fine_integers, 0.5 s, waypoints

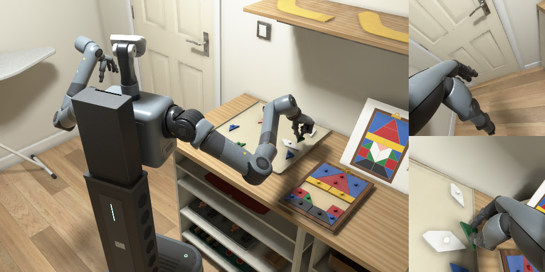R 508 -549 81, 1 0 -100, 72 -69 1, 1, tips 17 34 123, 25 59 125, 6 43 70, -13 40 63. L 450 426 228, 0 0 -100, -100 0 0, 96, tips 17 13 122, 29 -106 123, 6 -107 125, -18 -107 121. Base. Camera -999 -796 1105, 74 36 -57, 42 -91 -3
50836,-54861,8053,28817,12355,96,60,1658,3382,12333,2452,5851,12516,560,4332,7005,-1319,4033,6284,45046,42596,22820,22206,-22210,0,9600,1685,1264,12196,2906,-10598,12349,560,-10691,12459,-1799,-10702,12099,0,0,0

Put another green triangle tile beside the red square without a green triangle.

35943,-62290,7940,31264,3577,-38,0,1742,3760,12234,2456,5511,12453,560,4332,6995,-1311,4029,6346,45056,42614,22801,22215,-22218,-9,9600,1685,1264,12196,2906,-10598,12349,560,-10691,12459,-1799,-10702,12099,-1,-16,0
